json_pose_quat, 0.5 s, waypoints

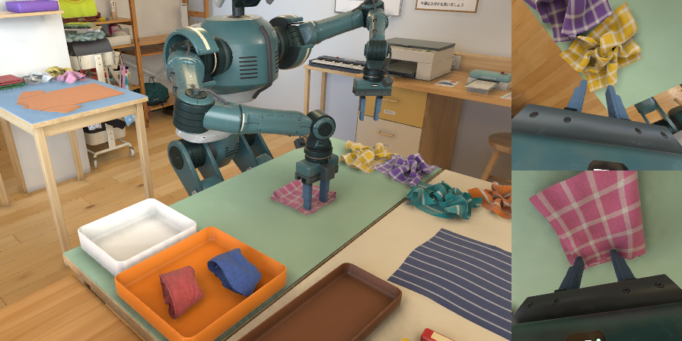R 465 -166 17, 0 1 -100, 11 99 1, 49. L 376 236 129, -1 -1 -100, -71 -70 1, 35. Base. Camera 1028 -982 565, -62 66 -42, 73 69 -1
{"right": {"position": [0.465, -0.166, 0.017], "rotation": [0.001, -0.056, -0.998, -0.003], "gripper": 0.049}, "left": {"position": [0.376, 0.236, 0.129], "rotation": [0.004, 0.922, -0.388, -0.002], "gripper": 0.035}, "base": [0.000, 0.000, 0.000]}

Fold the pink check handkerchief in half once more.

{"right": {"position": [0.464, -0.168, 0.034], "rotation": [0.002, -0.058, -0.998, -0.003], "gripper": 0.050}, "left": {"position": [0.377, 0.236, 0.129]}}
